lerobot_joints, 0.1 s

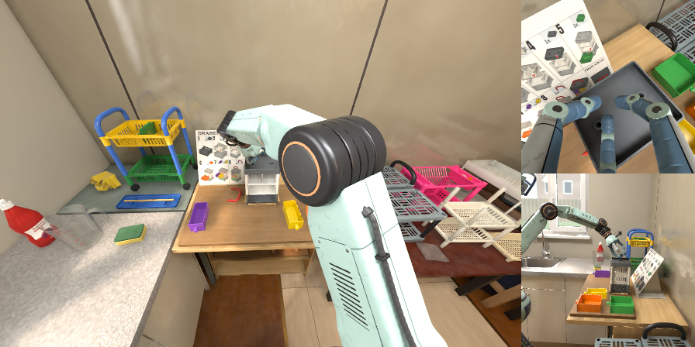R joints -12 26 76 134 -52 26, 669 2 263, 51 -45 -74, -86 -27 -43, 22, tips 0 -19 147, 16 10 147, -17 9 146. Torso joints 290. Base. Camera 54 184 653, 76 -24 -61, -30 -95 0
{"j1.pos": -12.1, "j2.pos": 26.4, "j3.pos": 76.3, "j4.pos": 134.1, "j5.pos": -51.8, "j6.pos": 25.9, "grip.pos": 15, "thumb_x.pos": 0.0, "thumb_y.pos": -18.9, "thumb_z.pos": 146.6, "index_x.pos": 16.2, "index_y.pos": 9.9, "index_z.pos": 146.6, "middle_x.pos": -16.6, "middle_y.pos": 8.9, "middle_z.pos": 146.4, "t1.pos": 290.0, "forward.pos": 0.0, "left.pos": 0.0, "turn_left.pos": 0.0}

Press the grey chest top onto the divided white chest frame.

{"j1.pos": -11.4, "j2.pos": 30.3, "j3.pos": 69.7, "j4.pos": 136.5, "j5.pos": -60.2, "j6.pos": 23.5, "grip.pos": 15, "thumb_x.pos": 0.0, "thumb_y.pos": -18.3, "thumb_z.pos": 146.8, "index_x.pos": 16.5, "index_y.pos": 10.1, "index_z.pos": 145.9, "middle_x.pos": -16.3, "middle_y.pos": 8.7, "middle_z.pos": 146.2, "t1.pos": 290.0, "forward.pos": 0.0, "left.pos": 0.0, "turn_left.pos": 0.0}
